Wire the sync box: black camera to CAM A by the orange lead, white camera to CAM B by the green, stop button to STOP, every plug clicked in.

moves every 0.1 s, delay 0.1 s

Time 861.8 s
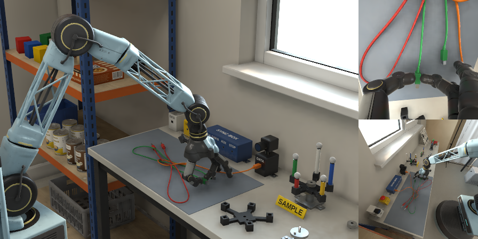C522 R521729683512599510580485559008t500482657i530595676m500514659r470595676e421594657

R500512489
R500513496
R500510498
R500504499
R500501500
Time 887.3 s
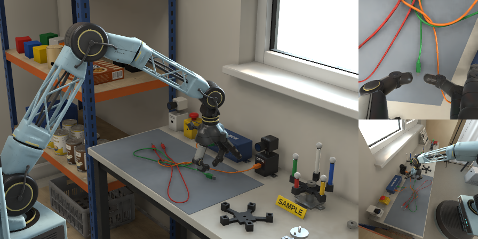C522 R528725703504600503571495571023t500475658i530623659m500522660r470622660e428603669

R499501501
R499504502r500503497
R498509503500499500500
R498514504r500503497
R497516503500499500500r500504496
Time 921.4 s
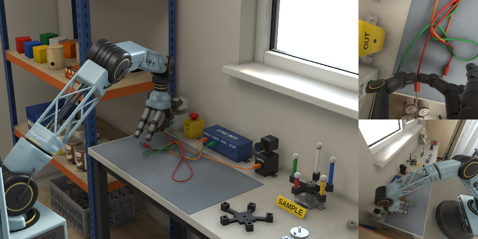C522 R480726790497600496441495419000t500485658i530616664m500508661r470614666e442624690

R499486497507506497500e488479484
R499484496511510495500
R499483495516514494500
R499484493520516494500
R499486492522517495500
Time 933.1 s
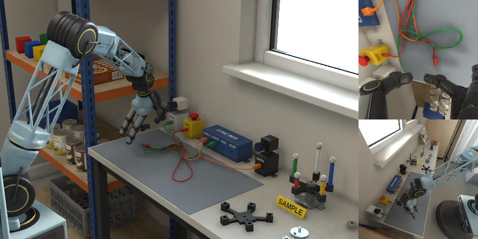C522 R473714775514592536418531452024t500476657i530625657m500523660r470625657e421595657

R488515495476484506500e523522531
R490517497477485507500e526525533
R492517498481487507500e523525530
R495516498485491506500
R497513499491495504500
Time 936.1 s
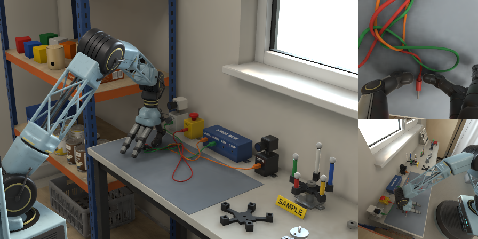C522 R471735770497600496436495423018t500479658i530625657m500519660r470625657e438612676

Rt500503500m500495500
Rt500503500m500495500
Rt500504500m500495500
Rt500504500m500495500
Rt500504500m500495500
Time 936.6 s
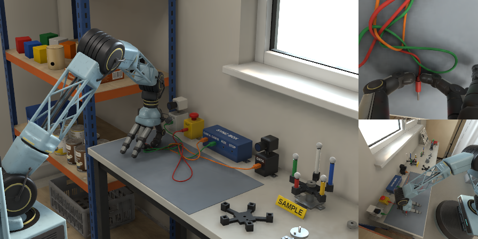C522 R471736770497600496436495423007t500482658i530625657m500512660r470625657e438612676

Rt500504500m500500499
Rt500499500m500499499
Rt500502499i500498502m500494497r500497502
Ri500496504r500495505
Rt500502499i500495504r500494505
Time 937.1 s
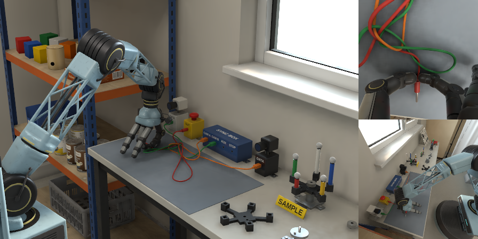C522 R471736770497600496436495423001t500485657i530624657m500509660r470624657e438612676

Ri500494505r500494505
Ri500495504
Rt500503499r500497502
Ri500498502
hold
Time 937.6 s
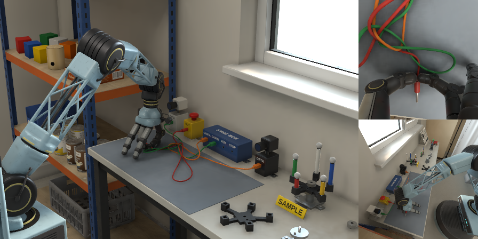C522 R471736770497600496436495423000t500485657i530617664m500508660r470616664e438612676

R500499500
R500496500
R500492500i500501499m500495498
R500487500
R500483499t500503499m500494497r500499501
R500481499t500504498i500498501m500493496r500498501
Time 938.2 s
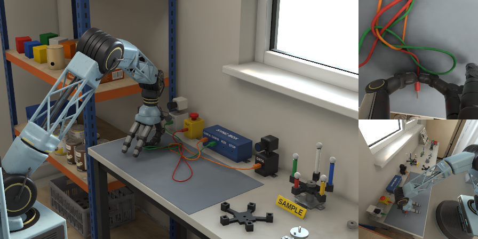C522 R471733770497600496436495423000t500485658i530617664m500507660r470616664e437611676

R500483500i500497502r500497502
R500488500t500505498i500496503m500492496r500497502
R500494500i500496503m500491495r500497502
Rt500506497i500496503r500497502
Ri500496502m500489494r500497502
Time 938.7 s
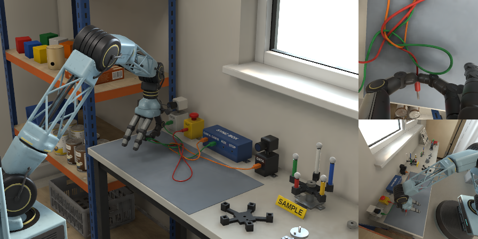C522 R471726769497600496436495423000t500486658i530613666m500507660r470612666e436609674

Rt500507496i500497502m500489493r500497502
Ri500496502m500488493r500496503
Rt500508496m500487492r500496503e497499502
Rt500508495i500496502r500496502e491497505
Rt500509495i500497502m500486491r500496502e487495508
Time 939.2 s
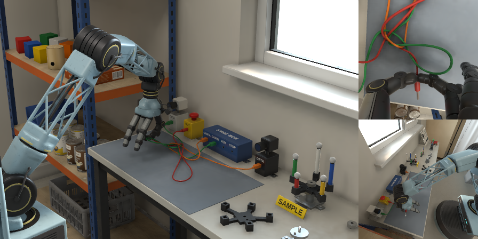C522 R471726769497600496436495423000t500486658i530607670m500507660r470607670e435609674

Ri500497502m500485491r500497502e485495509
Rt500510494i500496502m500484490r500497502e486495509
Ri500496502r500497502e486496508
Rt500511494i500496502m500483489r500496502e486496509
Rt500511493i500497502m500482488r500496502e486497509
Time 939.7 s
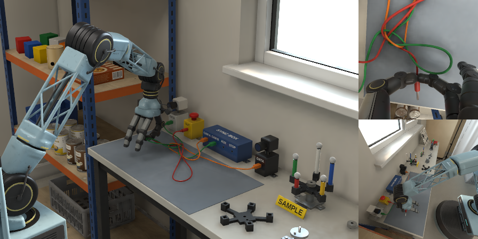C522 R471726769497600496436495423000t500486658i530602673m500507660r470602673e429607678

Rt500512493i500497502m500481488r500496502e486497509
Ri500497502m500481487r500497501e486497509
R500498499i500497501r500497501
R501495499501501499500
R503491496504504498500i500498501r500498501
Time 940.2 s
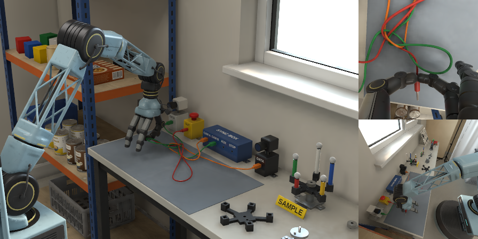C522 R471726769497600496436495423000t500486658i530597675m500507661r470597675e422605682

R505486493508507497500
R508483489512511495500
R512482485516515493500
R514484482519518493500
R518487479521519494500
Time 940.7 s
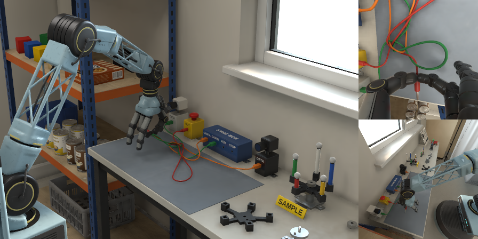C522 R474719766504599511426511434000t500486658i530595676m500507661r470595676e416597671

R521490478522520495500
R523492476522520497500
R524493474521521499500
R526495473518520502500e496493474
R528497474516520504500e501496479
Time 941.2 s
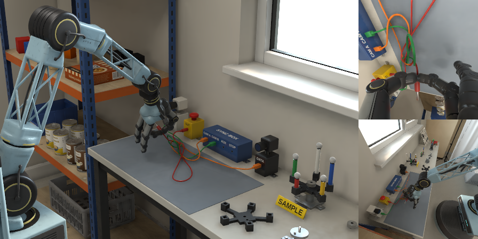C522 R485714756521589542411534471000t500486658i530595676m500507661r470595676e408589653

R530498474514520507500e507499482
R532500473512521511500
R532500474508520515500
R532502475505520518500
R531503477502519520500
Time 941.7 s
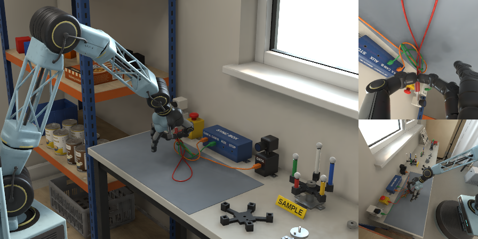C522 R500713743525582552403522512000t500486658i530595676m500507661r470595676e412589645

R531505478499519521500
R530505481497518522500
R527506484495518523500
R526507486493517523500
R525508488491516523500
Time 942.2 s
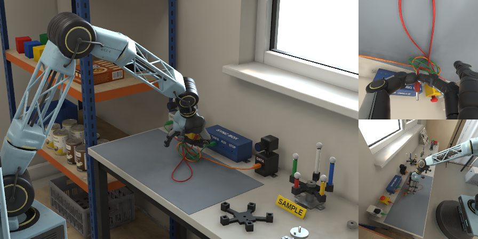C522 R514715732510589545411487543000t500486658i530595676m500507661r470595676e423594650

R525509490490516523500
R524511492490516523500
R522513495490515521500
R520514497491513519500
R517514500492510515500
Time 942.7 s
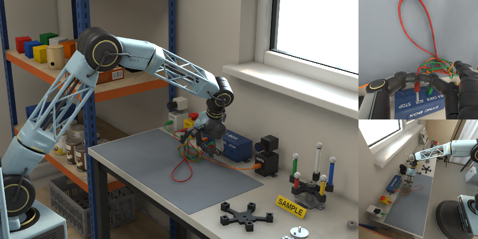C522 R526720727484593532436466569000t500486658i530595676m500507661r470595676e441608660

R513513501494507510500e523526516
R508508501497503505500e513516510
R504505501e506508505
R503502500
hold
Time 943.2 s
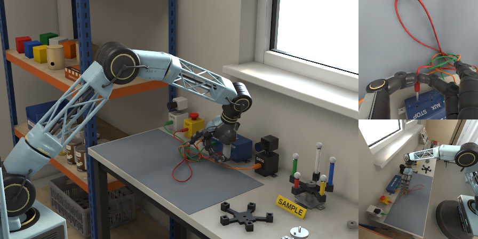C522 R531725727472592526450463578000t500486658i530595676m500507661r470595676e452619666

hold
hold
hold
R501499501500499501500
R503499502499498502500
R507499504498497503500
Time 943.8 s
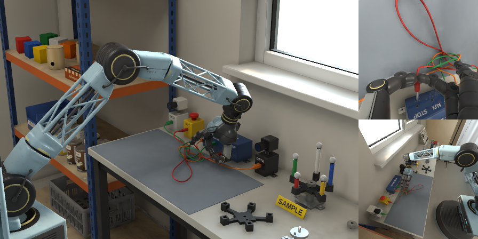C522 R531725727472592526450463578000t500486658i530595676m500507661r470595676e452619667

R508499506498496503500
R507499505
R504499503
R502499501
hold
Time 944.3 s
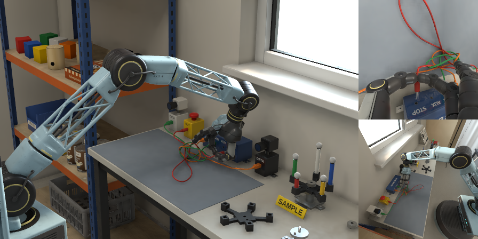C522 R534725729467592523448463577000t500486658i530595676m500507661r470595676e457625669

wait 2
R501500500
R503500501
R505501502
R505501502
R505502503
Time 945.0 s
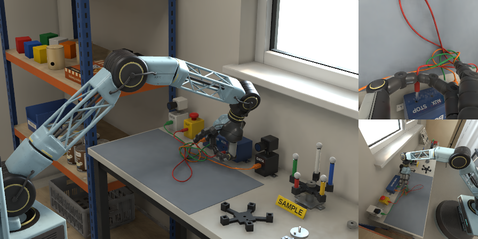C522 R535725730467592523448462577000t500486658i530595676m500507661r470595676e457626669

R504502503
R503504503
R502504503
R502503504
R503502504
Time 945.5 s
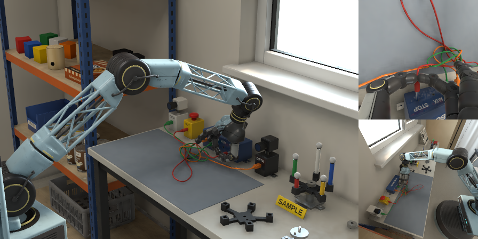C522 R537726731467592523448462577000t500486658i530595676m500507661r470595676e459628670

R503501503
R502501502
R501500501
hold
hold
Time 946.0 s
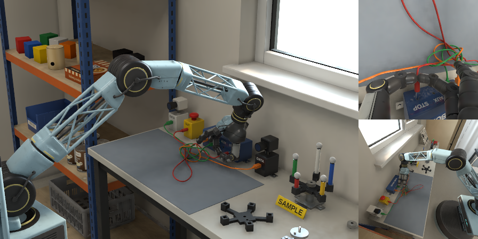C522 R539727733467592523448462577000t500486658i530595676m500507661r470595676e460630671

R500500500
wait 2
R500499501
R501497501
R501496502
R503497503500499500500
R504498504
R505499504501498499500
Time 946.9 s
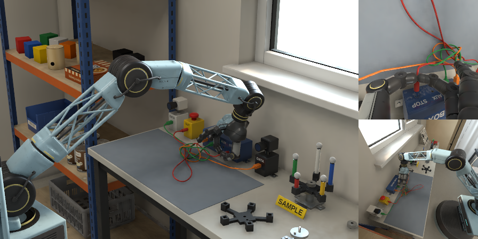C522 R539726733467592522447462576000t500486658i530595676m500507661r470595676e461631672

R505499505502496497500
R506499505503493495500
R506499506503492495500
R506498506504492494500
R507499507504493495500
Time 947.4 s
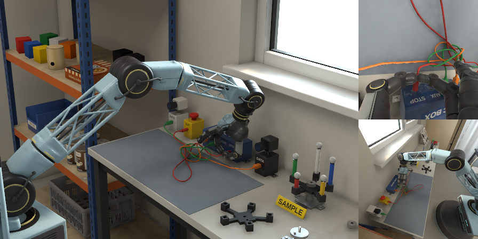C522 R541726735470593522439463570000t500486659i530595676m500507661r470595676e461632672

R507498506503495496500
R507499506502498497500
R505498505502499497500
R504498505
hold
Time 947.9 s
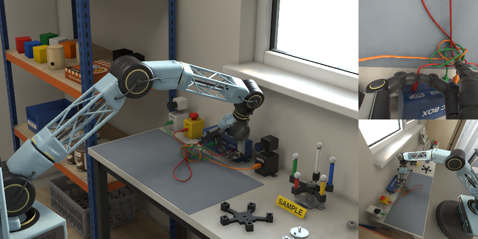C522 R543726736473593524433464565000t500486659i530595676m500507661r470595676e461631671

hold
R503498504t500512493i500501499m500482489r500501499
R502499503t500499504i500511494m500499503r500512494
R501499502t500478514i500521487m500525513r500520489
R499500501t500464516i500522486m500539515r500522486
R497501499t500462512i500516489m500539512r500518487
R497499497t500476505i500510492m500525505r500512490
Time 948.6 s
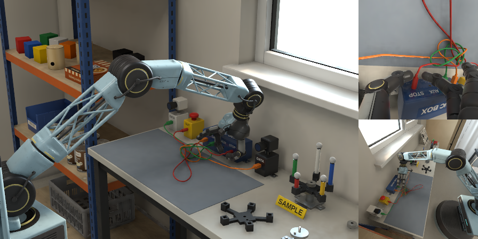C522 R543726737474593525433464565033t500470671i530613666m500526673r470612667e461630671

R498494497t500491501i500507494m500511502
R498491498
R496482498t500501498
R493473498
R488465498501500498500t500499500
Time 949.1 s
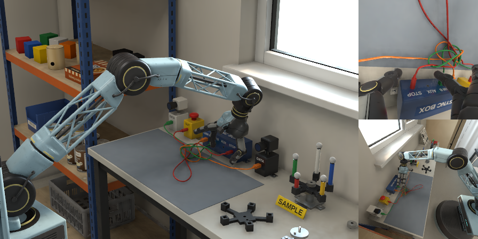C522 R542723735474593525433464565079t500448676i530624657m500551678r470624657e459628670

R482462497502500497500e474470493
R477463497504501493500
R476467497505501490500
R476472496507502487500
R477477496509502485500
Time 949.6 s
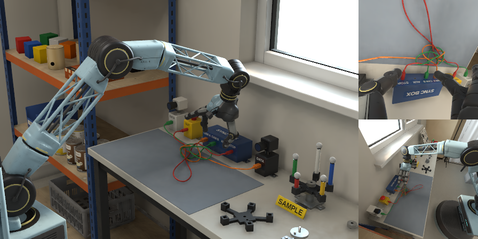C522 R533705734483594530430467564081t500447676i530625657m500551678r470624657e444611664

R477480496510503484500
R475481496509504483500
R473481496509505483500
R468479495508505484500
R462477494505507486500
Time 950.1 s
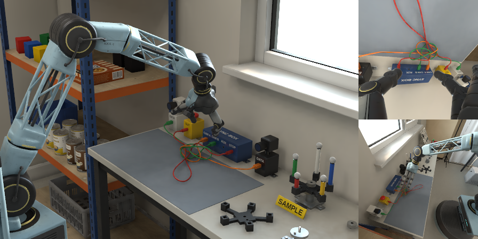C522 R522695733511589544426477564081t500447676i530625657m500551678r470624657e419593651

R456477495501509489500
R453482495497510491500
R457489495494510493500
R464497497494509495500
R475502498495508496500
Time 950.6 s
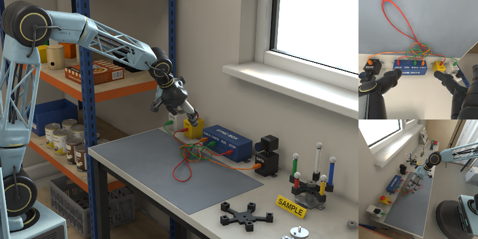C522 R501686730534584542433490574081t500447676i530625657m500551678r470624657e390583641

R486506499497505497500
R493505500499502497500
hold
hold
hold
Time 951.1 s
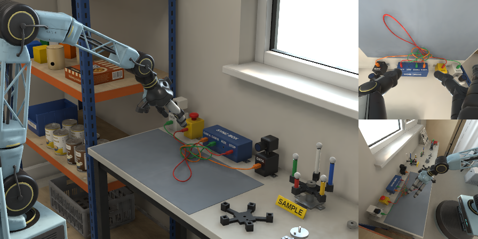C522 R494687729542583536439497579081t500447676i530625657m500551678r470624657e384582638

hold
hold
hold
hold
hold
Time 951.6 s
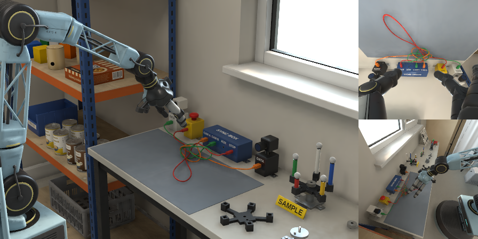C522 R494687729542584536439497579081t500447676i530625657m500551678r470624657e384582638

hold
hold
hold
hold
hold
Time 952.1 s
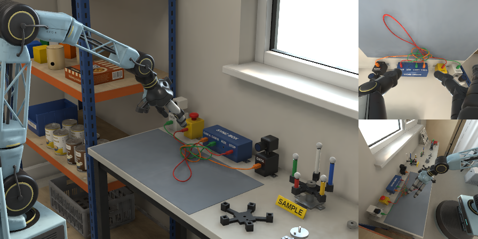C522 R494687729542584536439497579081t500447676i530625657m500551678r470624657e384582638

done
